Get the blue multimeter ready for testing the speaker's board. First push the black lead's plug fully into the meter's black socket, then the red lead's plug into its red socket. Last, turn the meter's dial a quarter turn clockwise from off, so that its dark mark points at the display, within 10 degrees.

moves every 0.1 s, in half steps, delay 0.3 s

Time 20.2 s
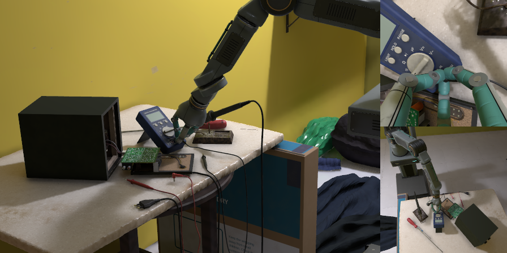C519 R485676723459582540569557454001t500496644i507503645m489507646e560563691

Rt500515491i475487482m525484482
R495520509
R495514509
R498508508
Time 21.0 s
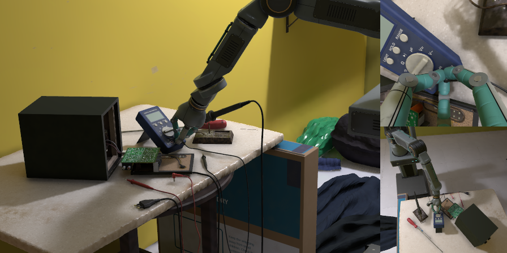C519 R485677724459582540568557455001t500496644i508503645m489507646e560565692

hold
hold
R501498502t500512492i481491487m520488487
Rt500504497i493497496m507496496
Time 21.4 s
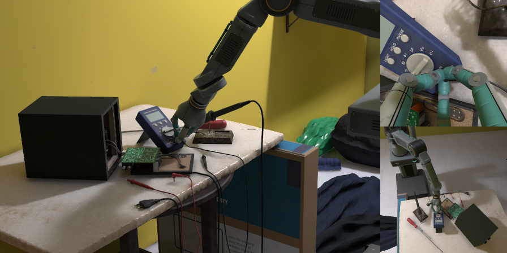C519 R485676724459582540569557454001t500495644i508502645m489507646e560563691

Rt500499500i501500500m499501500
Rt500497500i502502500m497501500
Rt500496500i503502500m497502500
hold
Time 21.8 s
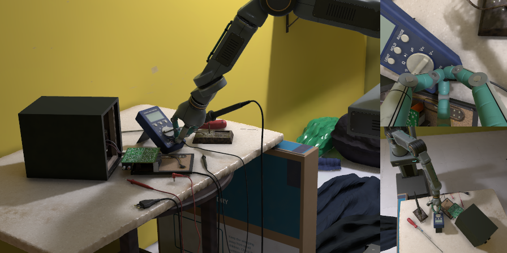C519 R485676724459582540569557454003t500494644i508502646m488507646e560563691

hold
hold
R502496501
hold
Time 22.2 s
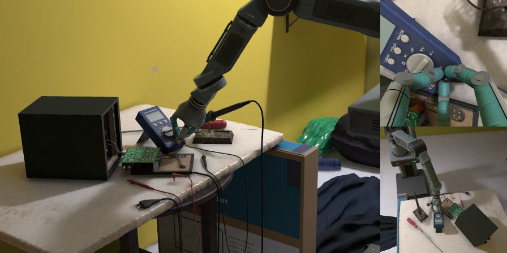C519 R485676724459582540569557454010t500490644i511504646m485509646e560563692

R502494499
R505492495
R508488492
R509484490
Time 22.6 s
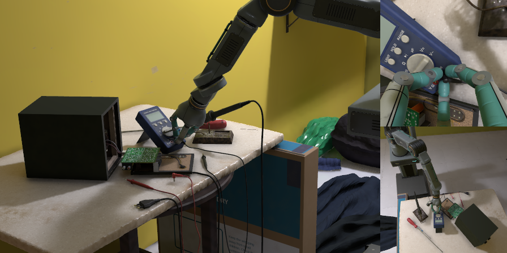C519 R485676724459582540568557454011t500490644i512504646m485509646e560563692

R509484490
R508488492t500497501i501502500m501499500
Rt500496501i502503500m502498500
Rt500496501m501499500
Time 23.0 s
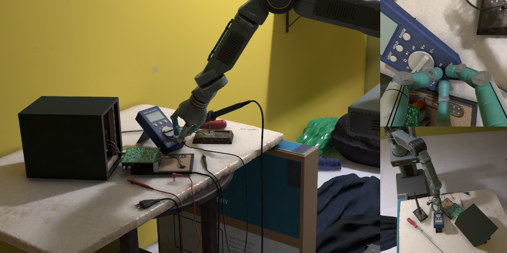C519 R486674723459582540568557455011t500490644i512504646m485509646e560562691

Rt500497501i501502501
Rt500498501i501501501
hold
R502500501
R501504498
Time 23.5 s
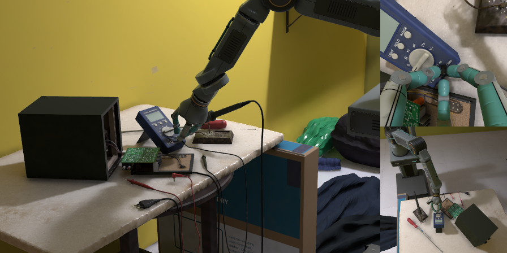C519 R486673722459582540568557454015t500485646i514508646m486508646e561560690

R500508500
R498510501
R497508503
hold
hold
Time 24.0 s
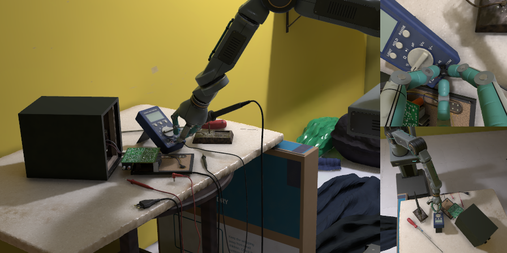C519 R486674722459582540568557454016t500484646i514508647m486508646e560561690

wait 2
Rt500504500i495498500m504498500
hold
Rt500505500i495498500m504498500
Rt500505500i495497500m502499500
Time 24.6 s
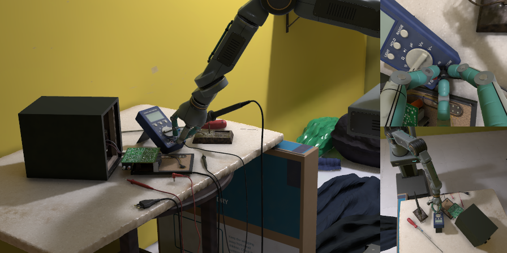C519 R486675722459582540569557455016t500484646i514508647m486508646e560562690

Rt500505500i499500500m499500500
Rt500502499i496497498m504497498
Rt500504497i492495495m509494495
Rt500507495i488492492m513492492
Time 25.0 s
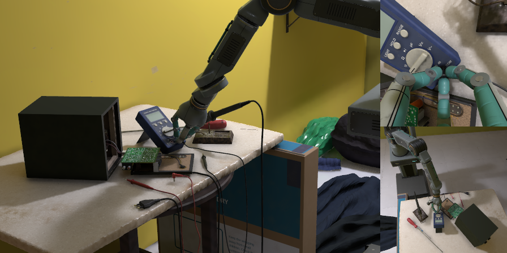C519 R486675722459582540568557454008t500489647i510506647m489507647e560562690

Ri489494493m512493493
Rm511494494
R501496502
R501496504
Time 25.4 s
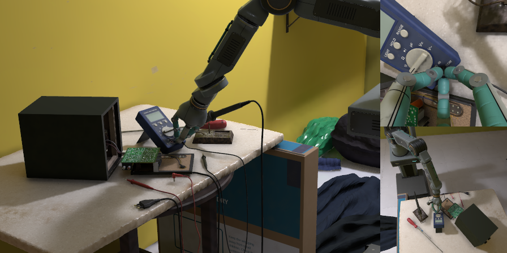C519 R486675722459582540569557455005t500490646i508505646m490506646e560562690

R500496506
R502494507
hold
R501496504
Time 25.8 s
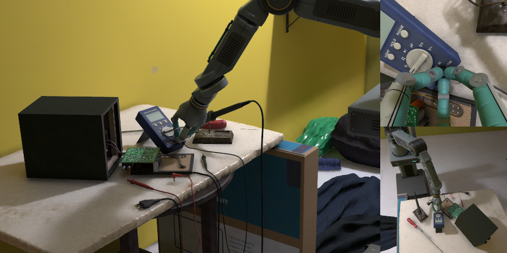C519 R486675722459582540569557455004t500490646i508505646m490506646e560562690

hold
hold
R501498502
hold
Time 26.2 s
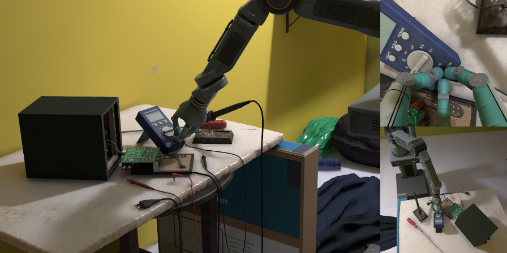C519 R486675723459582540569557454004t500490646i508505646m490506646e560562691

Rt500509496i489493493m514494493
R501498504t500513493i484490489m518491489
R500498506t500513492i483490488m519491488
R500500506m519490488
R498502506
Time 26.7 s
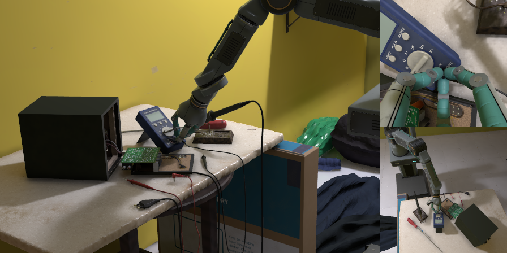C519 R486675723459582540569557454004t500490646i508505646m490506646e560562691

R498506506m518491489
hold
R498506506
hold
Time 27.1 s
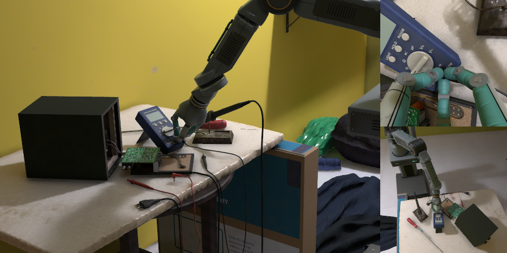C519 R485675723459582540569557454003t500491645i508505646m490506646e560562691

hold
R498506506t499514492i480489486m521489486
R495508509t499517490i477487483m525487483
R495510511t499518489i477486482m525487482
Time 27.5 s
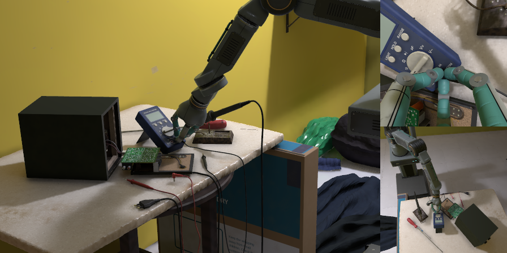C519 R485675723459582540568557454003t500491645i508505646m490506646e560563691

R493512510t499518489
R495514509
R495516511
Ri476486481m524486482
R495514509
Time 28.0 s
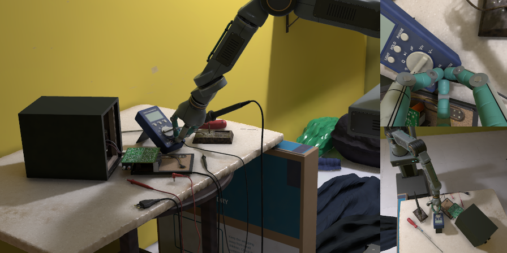C519 R485676724459582540568557455003t500492645i508504645m490506645e560563692

hold
hold
hold
hold
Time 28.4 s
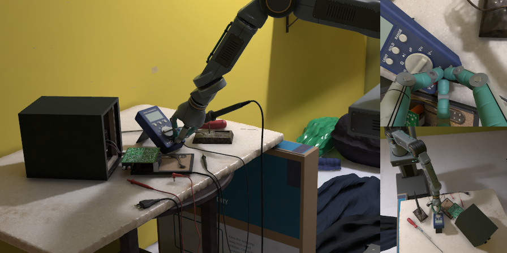C519 R484677725459582540568557454003t500491645i507504645m490505645e560565692

hold
hold
hold
Rt500517489i477487483m523487484
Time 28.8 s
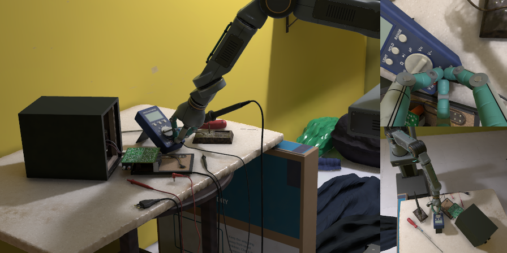C519 R484677725459582540568557454003t500491645i507504645m490505645e560565692

R499504502t500509496i488493493m512493494
R501500502t500499500i500500501m500500501
R502498501t500498500i502501500m498501500
R502498501t500497499i502502499m498502499
Rm498501499
R502494499t500499500i501501500m499501500
R505488495
R508482492i502501500
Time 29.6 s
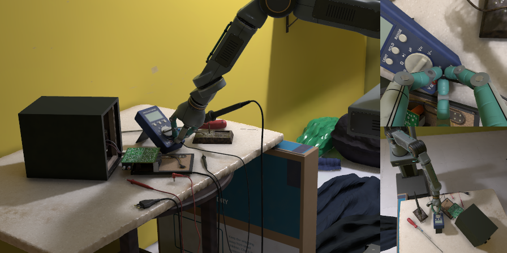C519 R484677725459582540568557454008t500488645i509505646m488506645e560564692

R509480490t500498501i503501501m500500501
R511480491m500501501
Rt500497501i502501501m499501501
hold
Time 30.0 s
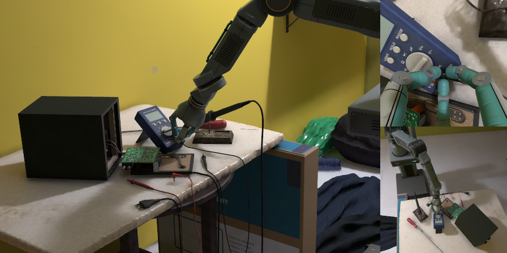C519 R485676724459582540569557455010t500487645i511506645m487507645e560563692

R502494499
Ri501501500
hold
R502498501
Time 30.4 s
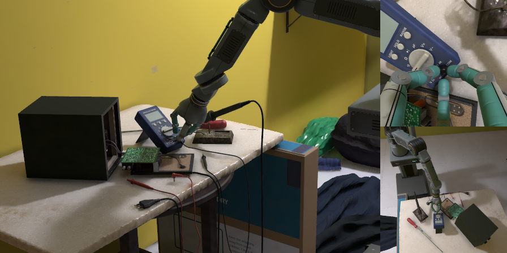C519 R486673723459582540568557454015t500484646i513507646m487508646e561561691

Rt500505500i496498500m504498500
hold
Rt500505500m504498500
Rt500505500i496498500m504498500
Rt500505500i496498500m504498500
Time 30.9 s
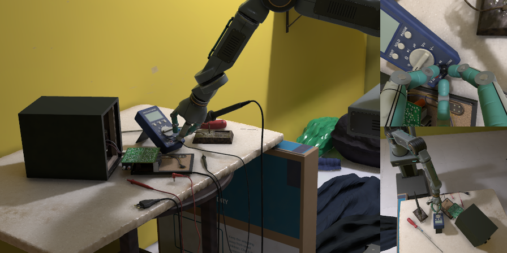C519 R486673723459582540568557454014t500485647i513508646m487508646e561561691

Rt500505500i496498500m504497500
Rt500504500i496497500m504497500
Rt500503498i496497498m504498498
R502498501t500505498i494496497m506496497
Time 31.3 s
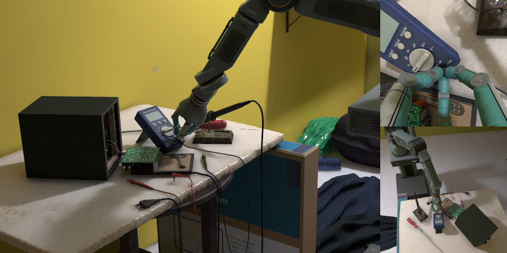C519 R486673723459582540568557454002t500492647i509505647m492505647e561561691

R502500501t500506498
R499500502t500506498
R499502502
R499506504i494496497
R496510505
R496512505
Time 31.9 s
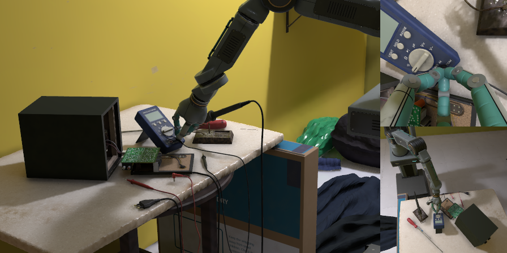C519 R486674723459582540568557454000t500494648i507504647m493504647e561561691

R496514507
R496516507t500507496i491494495m509494495
R496518507
R496516505
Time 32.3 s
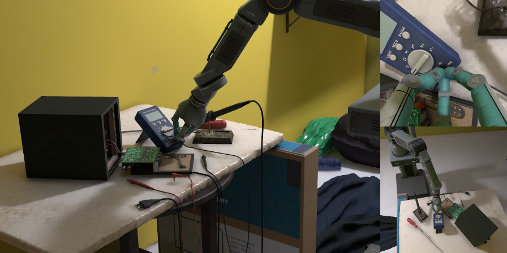C519 R485675723459582541568557455000t500494647i507505647m493505647e560562691

R499510504
R502502501
R505494497
R508484492
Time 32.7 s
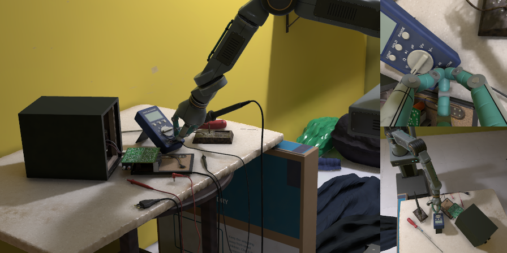C519 R485675723459581541568557455000t500494647i506505647m494504647e560563691

R513474489
R513472489t500509496i490494494m510494494
R510480492t500510495i489493493m511493493
Ri488493493m512493493
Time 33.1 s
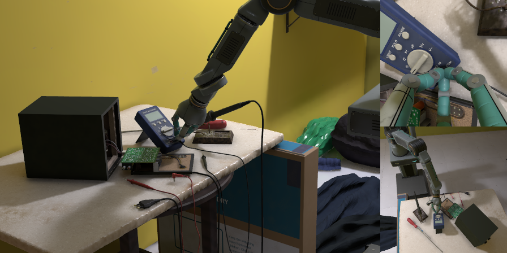C519 R485674723459582541568557454000t500494647i506504647m494504647e560562691

Rt500511494i487492492m513492492
Rt500512494i486491491m514491491
Rt500513493i485491490m515491490
R502494499t500510495i489493493m511493493
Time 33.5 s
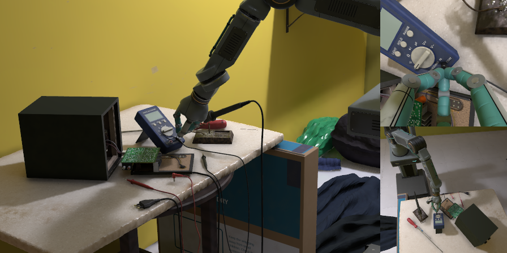C519 R487671722459582540568557455000t500494647i506504647m494504647e561558690

R508484488498504501500t500503496i494496495m506496495
R513470477493510502500t500492498i505502498m495502498
R515464463483526508500t500485500i511507500m488507500
R510466455473542513500i511507501
R508472457466556520500
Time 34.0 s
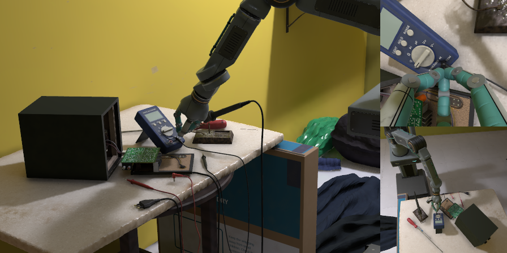C519 R488669720459582540567557452000t500492646i507504646m493504646e562556689

R503478459461564520500t500497500
R502482461459570520500
R500484463459572520500t500500499m500499500
R500488463460572518500t500501500i500499500
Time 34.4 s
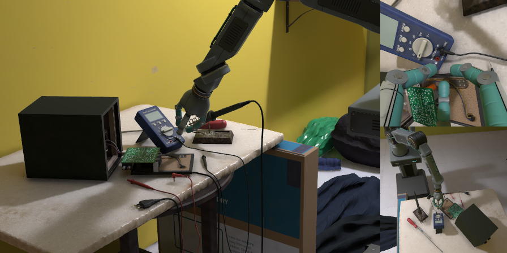C519 R489665714462584538550553432025t500479647i517510647m483511647e563552686

R498490462460572518500
R496490462462574517500
R496490462463574515500
R496492462463574515500
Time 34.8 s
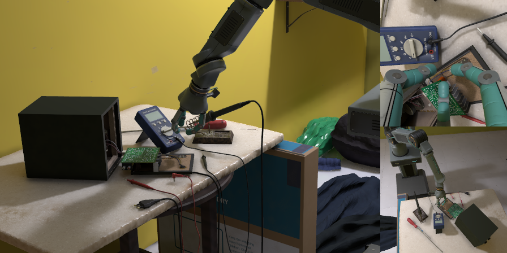C519 R489663707466588533512538408025t500479646i518511647m482510647e564550684

R498494462465576513500
R496494462466576511500
R496494462468576510500
R494492461468578510500
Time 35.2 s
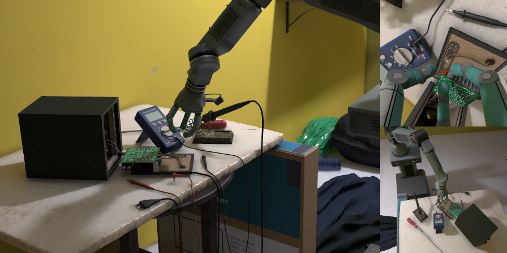C519 R488662701471592527470518406024t500480647i518510647m482510647e564551682

R494492461468578510500
R494494463469578508500
R496496463471578507500
R496498463472578505500
